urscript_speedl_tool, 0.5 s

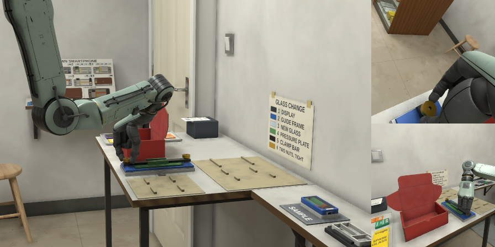R -186 398 1566, 0 100 0, -78 0 62, 14, tips 19 33 149, 20 79 150, 8 53 89, -13 49 79. Camera 1288, 0 18 98, 100 -1 0

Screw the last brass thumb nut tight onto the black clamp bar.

speedl(in_tool([0.005, 0.000, 0.004, 0.00, 0.00, -0.17]), a=5)
rq_move(224)
set_thumb([0.000, 0.000, 0.000])
set_index([0.000, 0.000, 0.000])
set_middle([0.000, 0.000, 0.000])
set_ring([0.000, 0.000, 0.000])
